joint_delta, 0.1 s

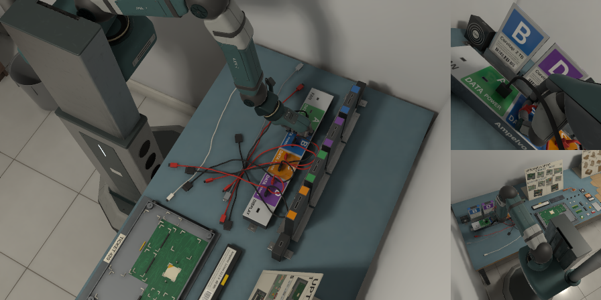R joints 83 63 106 -33 4, 143 -552 35, 5 -11 -99, 7 -99 11, 0, tips 18 37 108, 19 54 110, 6 45 62. Torso joints 768. Base. Camera -565 -799 1431, 36 27 -89, 48 -87 -7

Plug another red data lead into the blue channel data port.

R499501499499500500t500508494i502495492m500499507 B500500500
